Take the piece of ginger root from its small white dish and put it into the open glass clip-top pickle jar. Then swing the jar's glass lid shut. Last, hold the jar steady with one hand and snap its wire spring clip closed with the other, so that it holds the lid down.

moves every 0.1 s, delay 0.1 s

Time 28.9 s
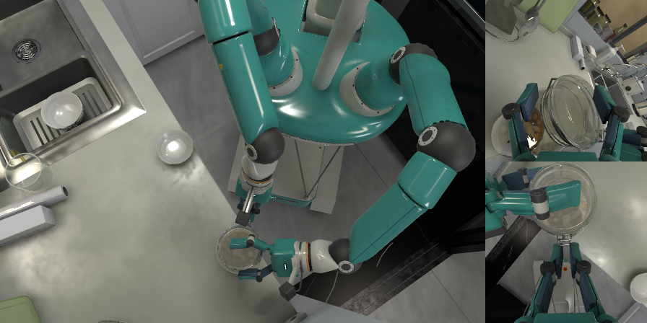C574 R508716282489591460404499526010e493631366 L502720257404529498478433571077e595662304

hold
R500497497 L499505504
R502497502 L498501500500502497512
R502497504 L499501499
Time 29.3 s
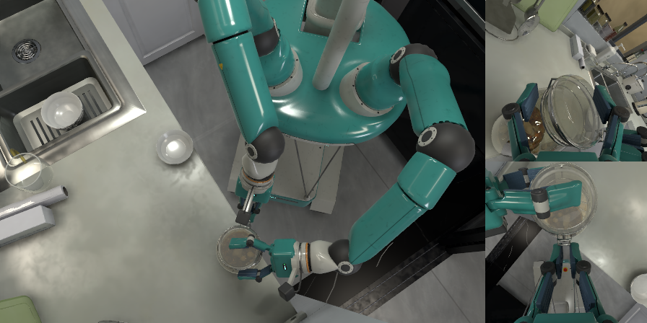C574 R508716282489590459403500526010e492631366 L502720257404529499479433571077e595662304

L499501499
hold
hold
hold
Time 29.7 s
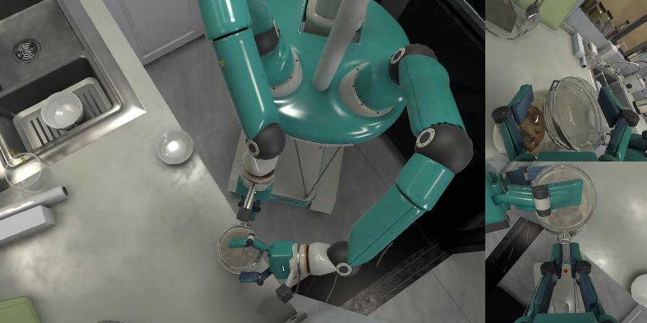C574 R508715283489590458403500526010e492630368 L502720256405531500478433571089e595662303

R500498502 L501497501500500500507
R502497509 L503494498
R505494517500500500540 L506489496
R507487525500500500540 L512486497
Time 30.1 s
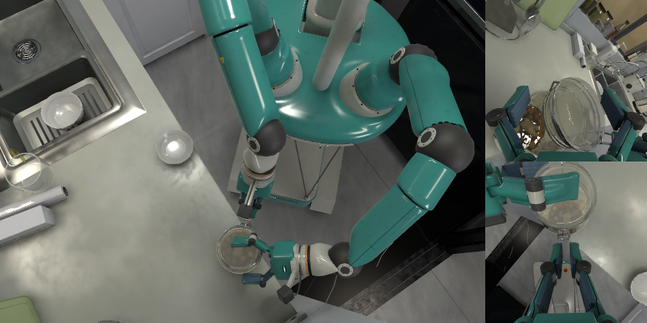C574 R509715285489590458403500526010e492630369 L502719256405531500478433571096e595662304

R508481530500500500540 L519484500
R509475535500500500540 L527481504
R510472537501500500540 L533477509
R509477531501500500540 L533474517
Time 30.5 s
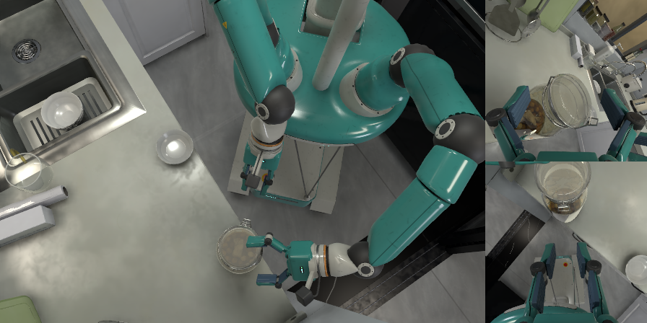C574 R512706299488590457403500526037e491627382 L512711256405531499478433571096e601657306

R506484522500500500540 L529472523
R503492511500500500538 L524473524
R501497503 L521476522
R500499500 L517482517
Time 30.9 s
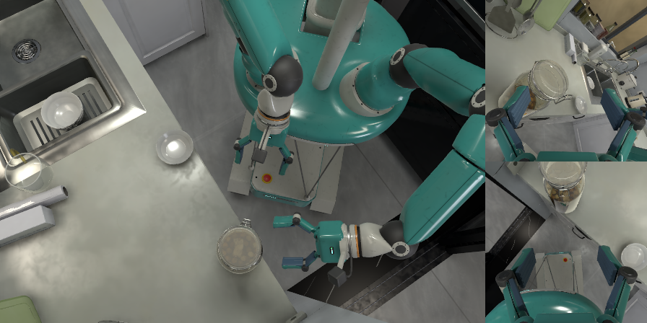C574 R514700307488590457403500526093e489627392 L524700266405531499478433571096e612645316

L512488511
L505493506
hold
hold
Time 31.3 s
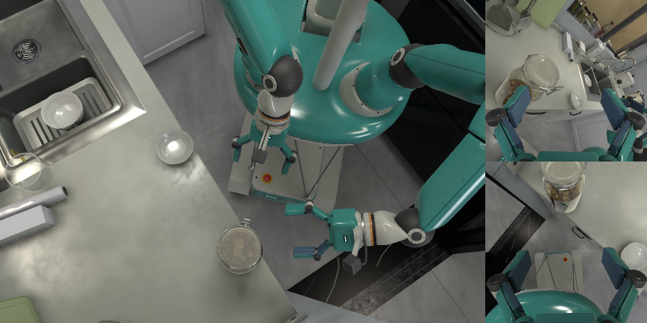C574 R514700307488590457403500526096e489627392 L529696270405531499478433571096e617640322

hold
hold
hold
hold
